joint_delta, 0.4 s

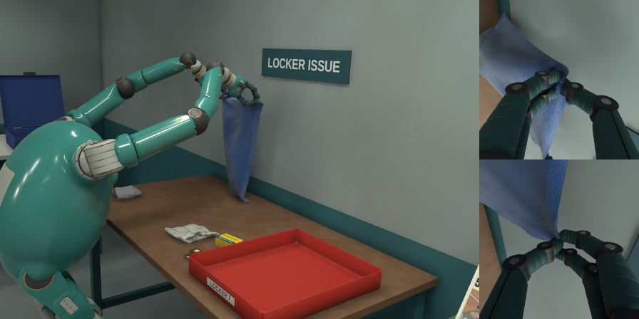R joints 123 35 -45 55 43 -81 33, 763 -82 1268, 85 0 -53, 53 11 84, 0, tips 0 -3 144, 12 9 145, -12 -5 144. L joints 138 48 -81 51 -97 71 41, 755 153 1270, 76 -4 -65, 65 10 75, 0, tips 0 5 144, 12 -3 147, -12 -3 146. Torso joints 418. Base. Camera -395 -1654 1472, 55 80 -23, 83 -56 3

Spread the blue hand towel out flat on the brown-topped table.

R553446507402458549547500t500528480i500478489m500481487 L520485502407486478373501t500471480i500526483m500524485 B500500500
